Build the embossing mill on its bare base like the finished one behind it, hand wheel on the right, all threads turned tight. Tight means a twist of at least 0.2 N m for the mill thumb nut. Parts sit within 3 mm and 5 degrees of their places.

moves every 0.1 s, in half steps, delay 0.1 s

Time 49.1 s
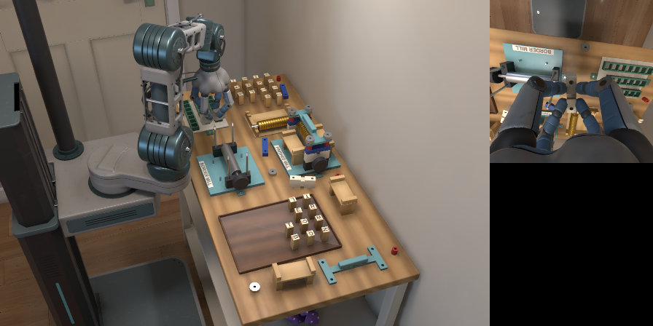C542 R471740583500600501537499593025t500478656i522500656m500522656r478500656e447649521

R539464457497514501500
R529482471498510499500
R516490481500506500500
R509494488500504500500
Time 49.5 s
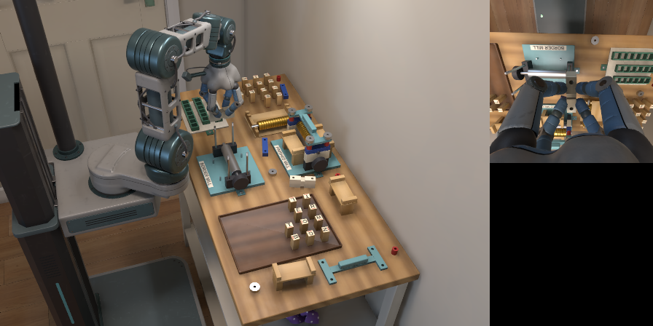C542 R478733575500600500545500589025t500478656i522500656m500522656r478500656e445649514

hold
hold
R500500500498500499500
hold
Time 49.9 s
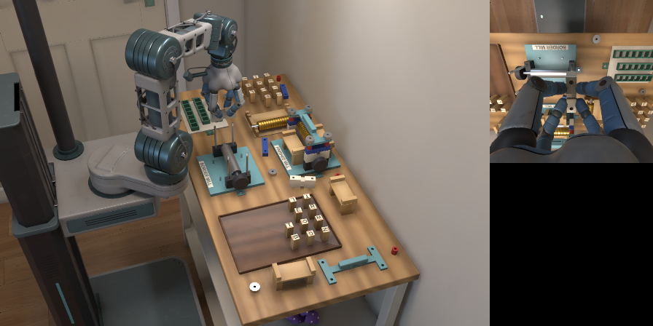C542 R479732574500600500546500589025t500478656i522500656m500522656r478500656e445649513

hold
hold
hold
R501516503
R501532503
